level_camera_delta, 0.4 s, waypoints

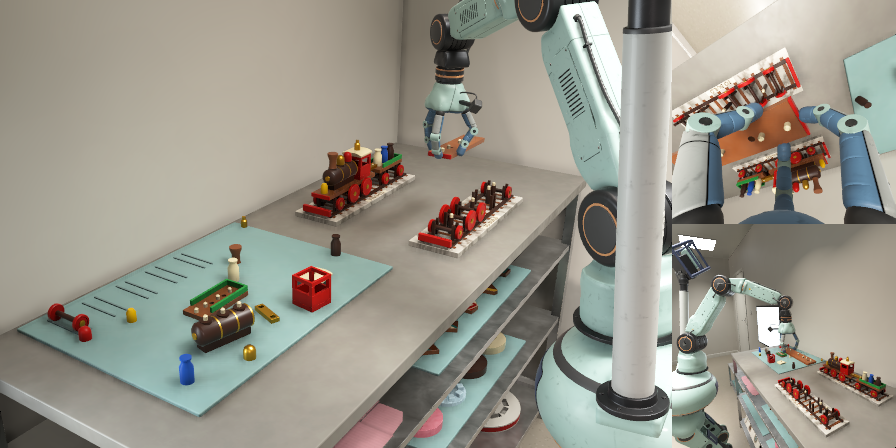R 239 455 1504, -1 100 -1, -100 -1 -2, 50, tips 0 -35 146, 23 14 145, -32 18 146. Base. Camera 683, 0 39 92, 100 -1 0

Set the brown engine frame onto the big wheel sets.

R512591503500501499486t500525490i483490493m530476483 B500500500
